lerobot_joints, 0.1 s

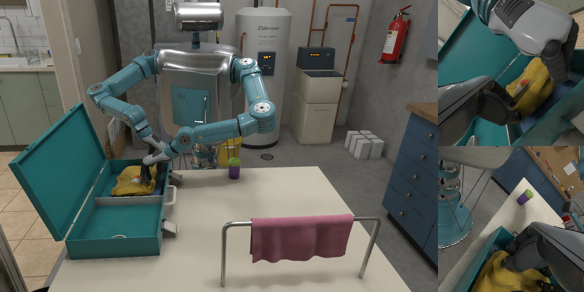R joints 74 23 -85 98 83 -64 -40, 411 -8 871, 12 -13 -98, -32 93 -16, 3, tips 14 32 126, 22 50 125, 2 50 127. L joints 76 35 -91 96 63 -32 5, 518 42 871, 14 -11 -98, -46 87 -16, 2, tips 15 -33 126, 21 -50 125, 9 -51 126. Torso joints 308. Base. Camera 1257 642 1477, -82 -36 -45, -41 91 1
{"right_j1.pos": 74.2, "right_j2.pos": 23.4, "right_j3.pos": -84.8, "right_j4.pos": 98.0, "right_j5.pos": 82.6, "right_j6.pos": -64.4, "right_j7.pos": -39.9, "right_grip.pos": 3, "right_thumb_x.pos": 13.9, "right_thumb_y.pos": 32.2, "right_thumb_z.pos": 125.8, "right_index_x.pos": 21.8, "right_index_y.pos": 49.6, "right_index_z.pos": 125.5, "right_middle_x.pos": 2.1, "right_middle_y.pos": 50.4, "right_middle_z.pos": 126.8, "left_j1.pos": 75.8, "left_j2.pos": 35.4, "left_j3.pos": -91.3, "left_j4.pos": 96.4, "left_j5.pos": 63.2, "left_j6.pos": -32.4, "left_j7.pos": 4.7, "left_grip.pos": 2, "left_thumb_x.pos": 14.6, "left_thumb_y.pos": -33.4, "left_thumb_z.pos": 125.6, "left_index_x.pos": 21.2, "left_index_y.pos": -50.3, "left_index_z.pos": 125.4, "left_middle_x.pos": 8.7, "left_middle_y.pos": -51.3, "left_middle_z.pos": 125.9, "t1.pos": 308.0, "forward.pos": 0.0, "left.pos": 0.0, "turn_left.pos": 0.0}

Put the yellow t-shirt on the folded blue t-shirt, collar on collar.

{"right_j1.pos": 73.5, "right_j2.pos": 24.0, "right_j3.pos": -84.3, "right_j4.pos": 97.8, "right_j5.pos": 83.4, "right_j6.pos": -63.4, "right_j7.pos": -41.2, "right_grip.pos": 0, "right_thumb_x.pos": 19.3, "right_thumb_y.pos": 71.3, "right_thumb_z.pos": 108.2, "right_index_x.pos": 17.8, "right_index_y.pos": 26.5, "right_index_z.pos": 113.7, "right_middle_x.pos": 5.5, "right_middle_y.pos": 36.7, "right_middle_z.pos": 119.0, "left_j1.pos": 76.2, "left_j2.pos": 35.0, "left_j3.pos": -91.5, "left_j4.pos": 96.0, "left_j5.pos": 64.0, "left_j6.pos": -33.3, "left_j7.pos": 4.4, "left_grip.pos": 0, "left_thumb_x.pos": 19.0, "left_thumb_y.pos": -70.8, "left_thumb_z.pos": 108.5, "left_index_x.pos": 18.4, "left_index_y.pos": -29.1, "left_index_z.pos": 114.9, "left_middle_x.pos": 5.2, "left_middle_y.pos": -39.0, "left_middle_z.pos": 119.4, "t1.pos": 308.0, "forward.pos": 0.0, "left.pos": 0.2, "turn_left.pos": 0.0}
